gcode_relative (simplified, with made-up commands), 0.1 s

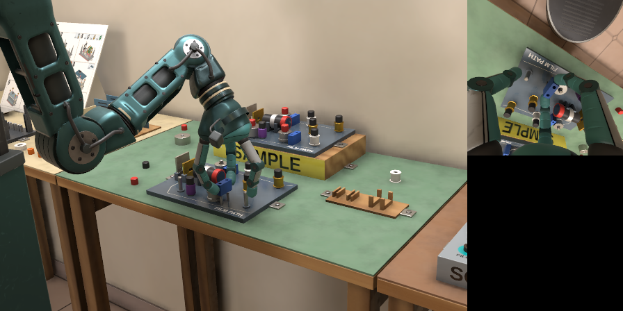R 336 -206 53, 1 1 -100, 28 96 1, 54, tips 0 -52 152, 23 13 153, -23 14 153. Base. Camera -588 -613 480, 86 37 -35, 37 -93 -6

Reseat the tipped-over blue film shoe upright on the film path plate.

G91 G1 X0.0 Y-0.1 Z-2.5 A0.0 B0.0 C0.0 S39.6
